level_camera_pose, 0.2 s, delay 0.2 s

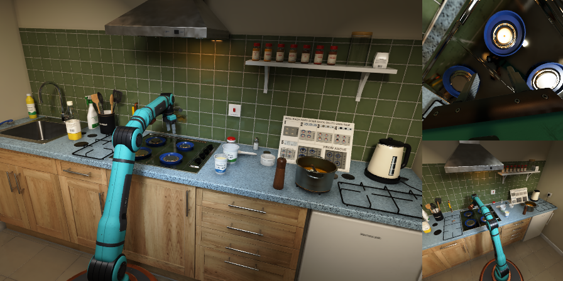R -255 603 1756, 10 99 10, 62 2 -78, 62. Base. Camera 720, 1 36 93, 100 -3 0
R436651689510599510562502422062 B500500500

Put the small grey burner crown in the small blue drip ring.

R438650688512599512570500428062
